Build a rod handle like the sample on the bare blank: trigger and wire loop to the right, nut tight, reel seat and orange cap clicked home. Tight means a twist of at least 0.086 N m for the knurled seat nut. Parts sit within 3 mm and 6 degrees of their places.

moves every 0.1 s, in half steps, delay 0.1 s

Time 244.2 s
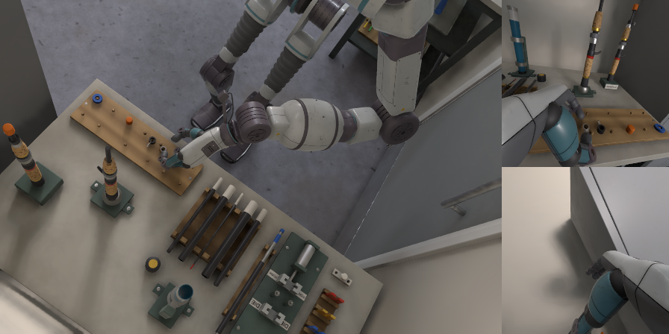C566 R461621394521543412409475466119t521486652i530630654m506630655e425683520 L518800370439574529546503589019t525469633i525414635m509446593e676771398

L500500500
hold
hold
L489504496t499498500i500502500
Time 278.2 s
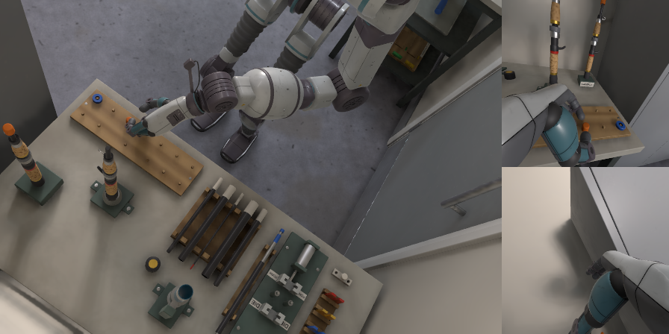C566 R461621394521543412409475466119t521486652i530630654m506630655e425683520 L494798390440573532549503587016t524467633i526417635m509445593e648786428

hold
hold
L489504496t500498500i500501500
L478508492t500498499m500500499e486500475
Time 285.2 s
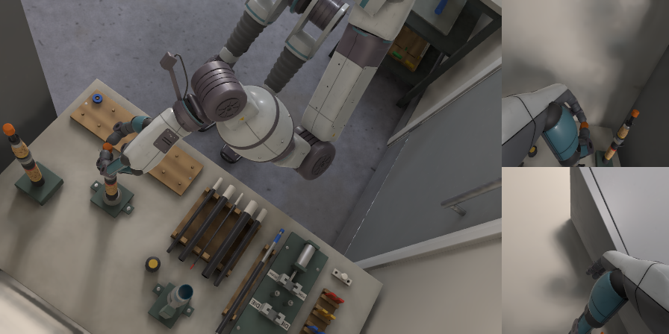C566 R461621394521543412409475466119t521486652i530630654m506630655e425683520 L483720333434573515525503597004t525460633i527427635m509444579e605765362

hold
Lt500501500i500499500
L500500500501500502500t500501500i500499500
Lt500504500i500497500
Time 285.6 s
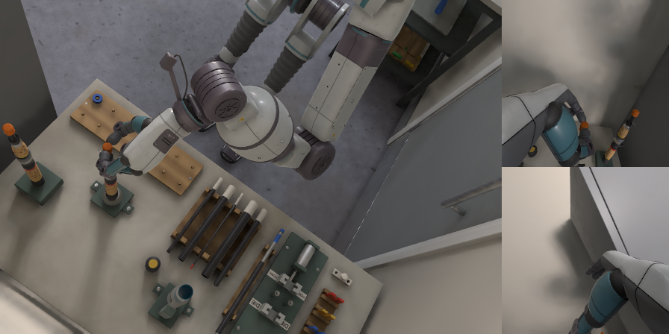C566 R461621394521543412409475466119t521486652i530630654m506630655e425683520 L483720333433573515525503597007t525461633i527425636m509444579e605765362

Lt500506501i499493500m500501504
Lt500504501i499494500m500502508
Lt500501500i500497499m500502509
Lt500498500m500500508
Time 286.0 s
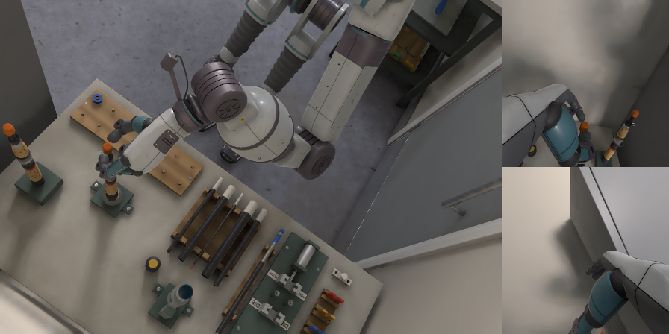C566 R461621394521543412409475466119t521486652i530630654m506630655e425683520 L483720333433573515524503597013t524466633i526419635m509446586e605765362

Lm500500506
L500498500
L500484500m500500502
L497472497
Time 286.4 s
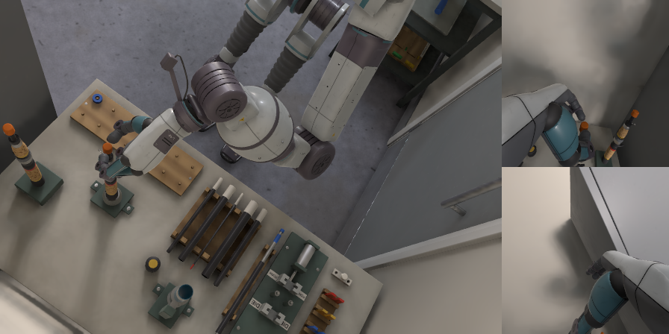C566 R461621394521543412409475466119t521486652i530630654m506630655e425683520 L483719333433573515524503597011t524464633i526419635m509446592e604764362

L494474484
L490486472
L491502474
L494518484
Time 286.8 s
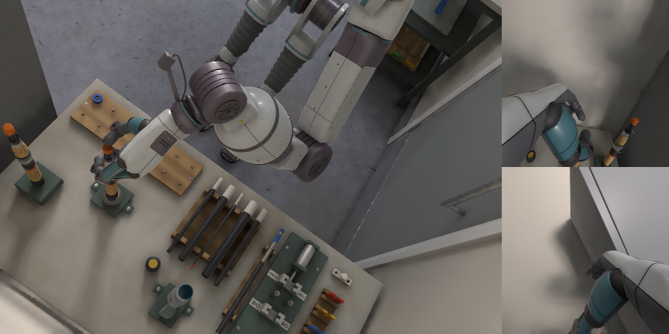C566 R461621394521543412409475466119t521486652i530630654m506630655e425683520 L481716329433573515525502597011t524464633i526419635m509446592e601762359

L498524494
L499528498
L496536498t497501501
L493540498t494501502i499500501
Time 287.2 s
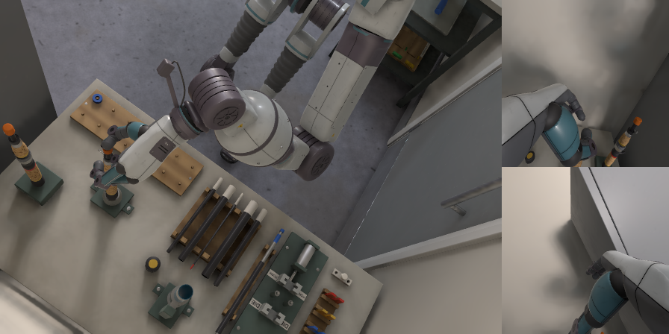C566 R462620395521542412409475466119t521486652i530630654m506630655e425683521 L482718328433572515525503597010t530462631i526419635m509446592e603763361

L492538496t492503503
Lt490504504
Lt489505505
Lt487506505
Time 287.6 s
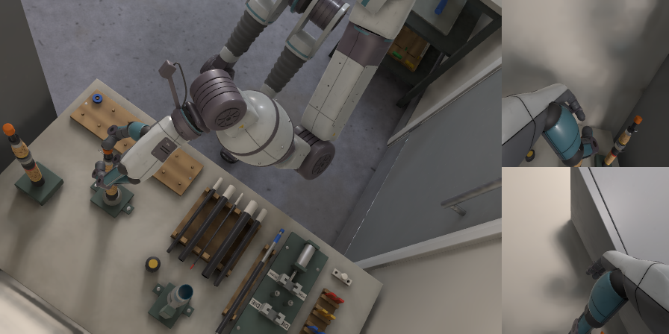C566 R462621395521543412409475466119t521486652i530630654m506630655e425683521 L482718329432572516525502597009t532461630i526419636m509446592e604764361

L489530493t486506506
L489516493t484507506
L492500496t482507506e497492490
L495490507t482506504
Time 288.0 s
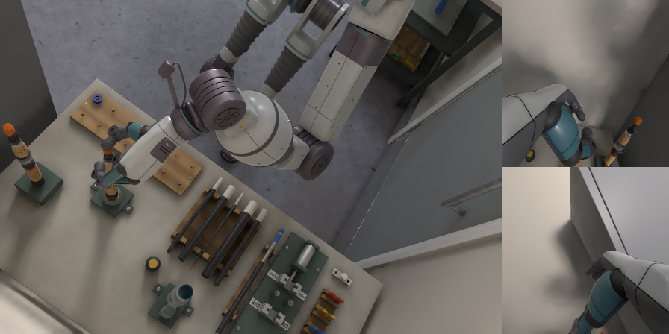C566 R461621395521543412409475466119t521486652i530630654m506630655e425683520 L481717328433573516525501597011t526463634i526419636m509446592e602762359

L504488517t485506503
L509500526
L509516526t494506501
L504530517t497505501
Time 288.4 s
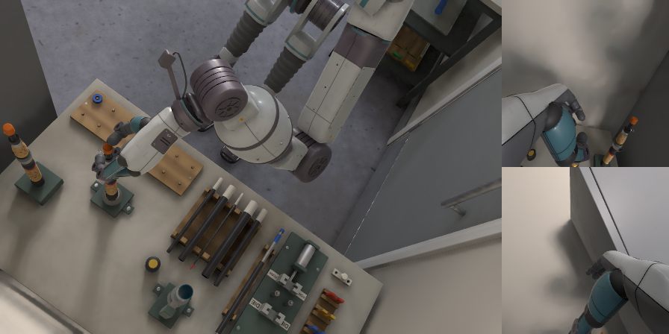C566 R461620394521543412409475466119t521486652i530630654m506630655e425683520 L483716332433573515524502597015t513467636i526419636m509446592e602763360

L500532506t507499499
L498520501t511496498
Lt510496498
hold
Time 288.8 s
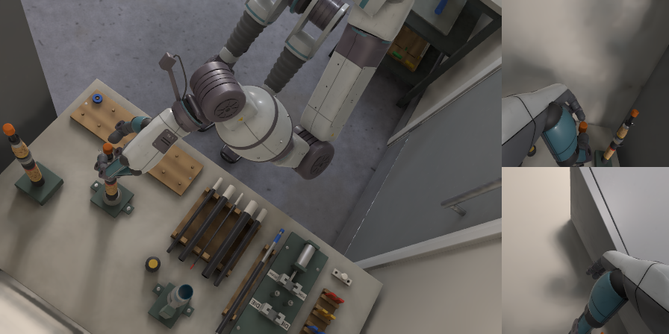C566 R461621394521543412409475466119t521486652i530630654m506630655e425683520 L483720333433573515524503597013t522465634i526419636m509446592e604765363

Lt502499499
hold
hold
L500504497
hold
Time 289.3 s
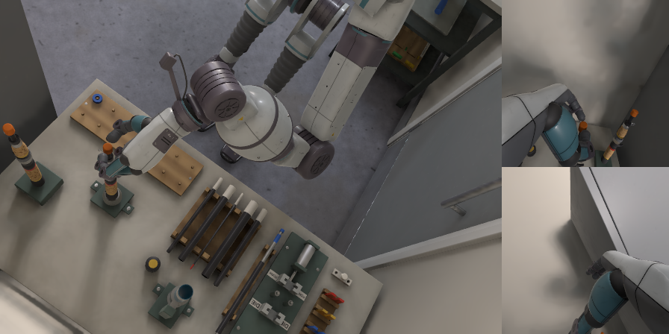C566 R461621394521543412409475466119t521486652i530630654m506630655e425683520 L483720333433573515525503597012t524464633i526419636m509446592e605765363

L500502500
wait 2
Lt500498500i500504500
Lt500496500i501505500
Li501506500
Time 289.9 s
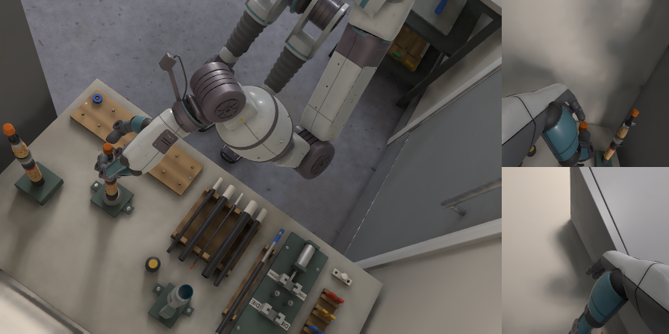C566 R461621394521543412409475466119t521486652i530630654m506630655e425683520 L483721333433573515525503597010t524464633i526421636m509446592e605765363

Lt500497500i501506500
Lt500503500i500505500
Lt500501499i500501499
Lt500498498i500503497m500500499
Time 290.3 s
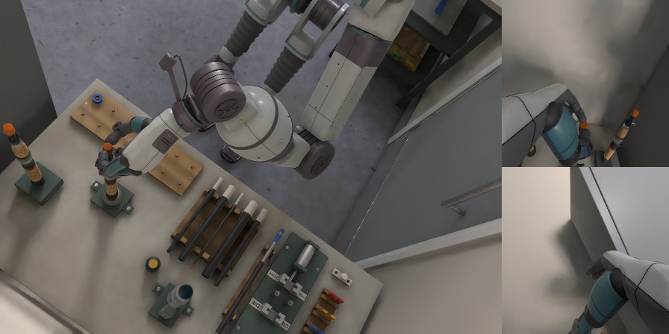C566 R461621394521543412409475466119t521486652i530630654m506630655e425683520 L483721333433573515524503597006t524463633i527426636m509446592e605765363

Lt501494498i501505497m500501496
Lt501494498i501506497
Lt501494498i501507497m500500496
Lm500500496
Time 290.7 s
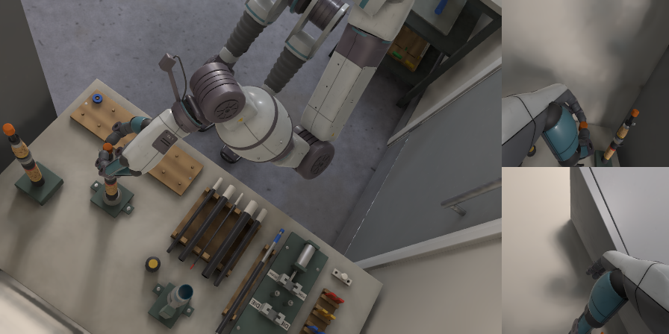C566 R461621394521543412409475466119t521486652i530630654m506630655e425683520 L483721333433573515525503597004t524461632i527427635m509447589e605765363

Lm500500496
Lm500500496
Lm500500496
hold
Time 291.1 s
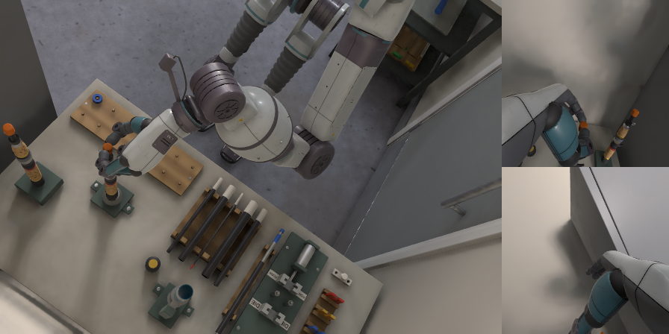C566 R461621394521543412409475466119t521486652i530630654m506630655e425683520 L483721333433573515525503597003t524460632i527427635m509446584e605765363

L501498502m500499497
hold
L501498502
Lm500499498
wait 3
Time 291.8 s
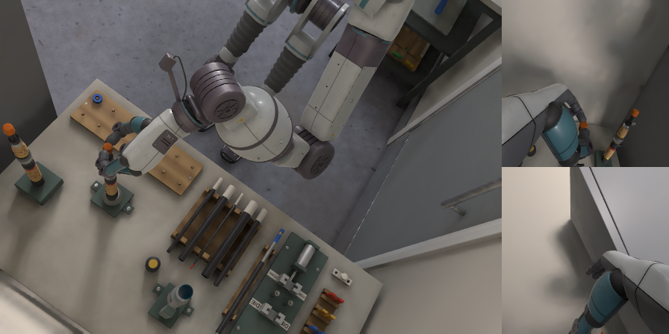C566 R461621394521543412409475466119t521486652i530630654m506630655e425683520 L483720333433573515525502597005t524460633i527427635m509444578e605765363

L501496502
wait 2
Lt501496499i501505498
Lt500499499i500502499
Lt500501500i500499500
hold
Lt500501500
Lt500501500i500500499
Lt500503500i500498499
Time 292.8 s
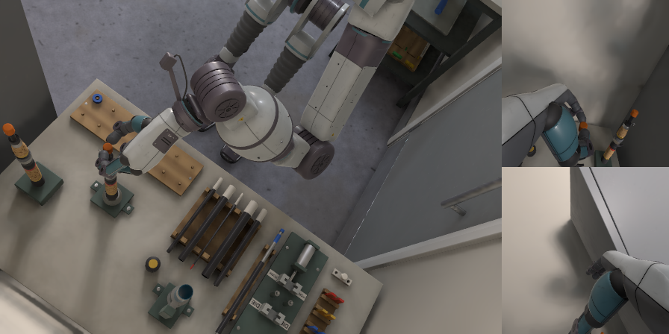C566 R461621394521543412409475466119t521486652i530630654m506630655e425683520 L483720333433573515525503597007t524462633i527425636m509444578e604765363

Lt500507500i499491499m500501504
Lt500509500i498487499m500500507
Lt500511501i498488500m500500507
Lt500511505i499490501m500500508
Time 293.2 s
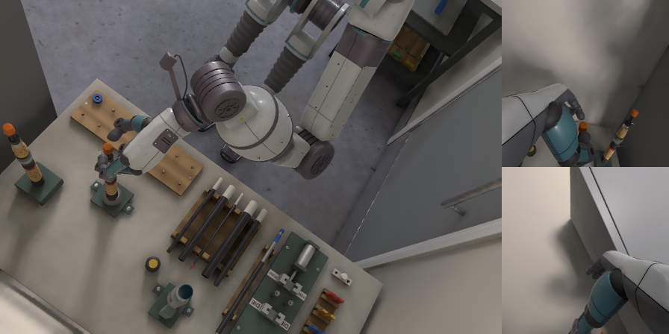C566 R461621394521543412409475466119t521486652i530630654m506630655e425683520 L483720333433573515525503597022t524471633i525413635m509445585e604765363

Lt497511510i498491507m500500507
Lt496510514i497492511m500501506
Lt498509514i497490516
Lt501506510
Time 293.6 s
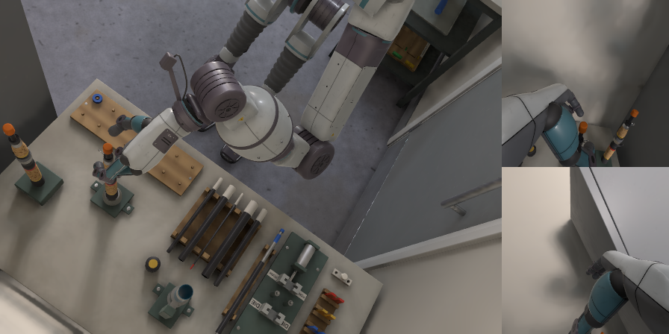C566 R461621394521543412409475466119t521486652i530630654m506630655e425683520 L483720333433573515525503597042t520485648i522400648m509446592e604765363

Lt501501504
hold
Lt500499500
Lt500501500
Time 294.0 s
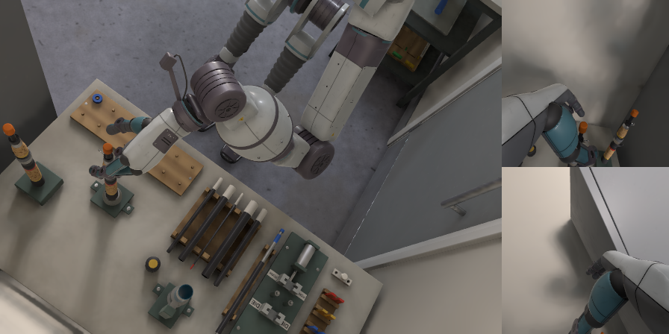C566 R461621394521543412409475466119t521486652i530630654m506630655e425683520 L483720333433573515525503597044t521486652i521397653m509446593e604765363

hold
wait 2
L504500499
L520494496
L539486490
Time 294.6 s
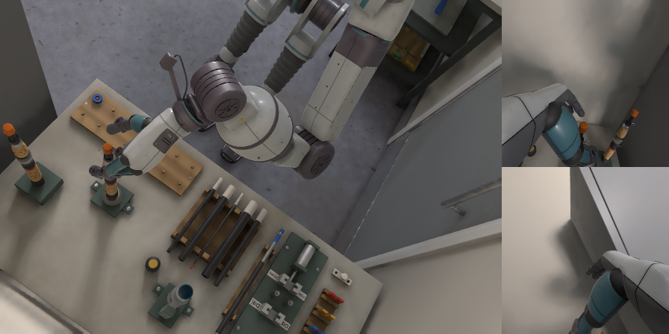C566 R461621394521543412409475466119t521486652i530630654m506630655e425683520 L483720333433573515524503597046t521487652i521397653m509446593e605765363

L562480484500502503500
L579476475502504506500e566498488
L572478476503508510500e567502493
L553482482503510513500e554506502
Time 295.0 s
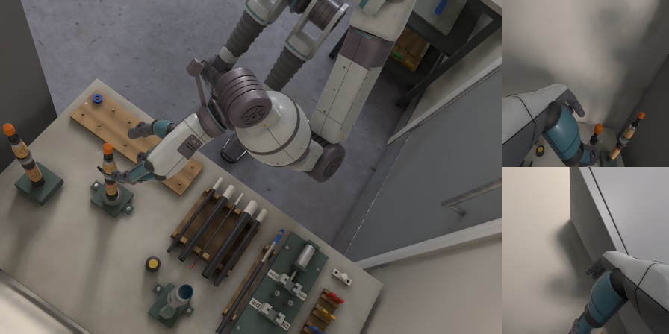C566 R461621394521543412409475466119t521486652i530630654m506630655e425683521 L498715329431570517526503596046t521487652i521397653m509446593e618765361

L528496490e531506505
Le510500502
hold
hold
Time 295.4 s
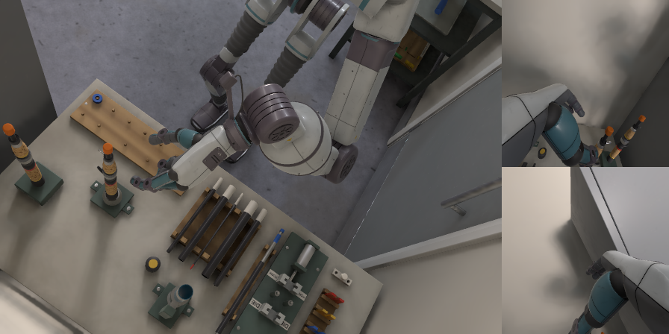C566 R461621394521543412409475466119t521486652i530630654m506630655e425683520 L503714327428567520530503595046t521487652i521397653m509446593e622766361

L500500500
hold
hold
hold
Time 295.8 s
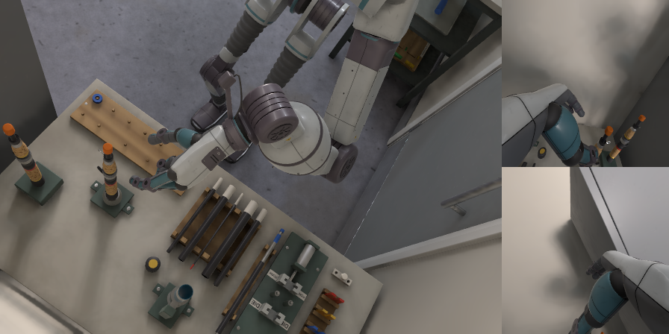C566 R461621394521543412409475466119t521486652i530630654m506630655e425683520 L503714327429567520530503595046t521487652i521397653m509446593e622766361

hold
hold
hold
hold
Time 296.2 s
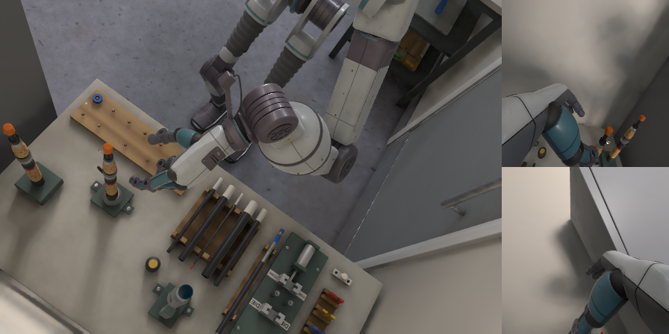C566 R461621394521543412409475466119t521486652i530630654m506630655e425683520 L502714327429567520530503595046t521487652i521397653m509446593e622766361

hold
hold
hold
hold
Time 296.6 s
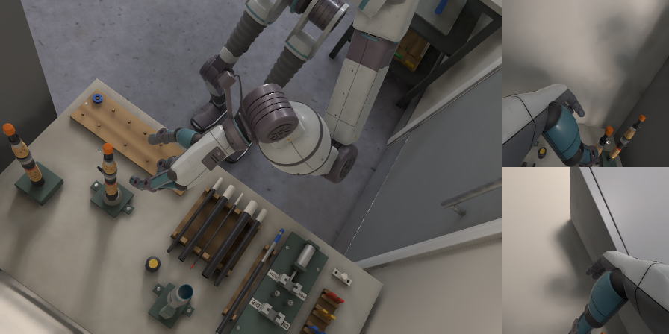C566 R461621394521543412409475466119t521486652i530630654m506630655e425683520 L502714327429567520530503595046t521487652i521397653m509446593e622766361

done
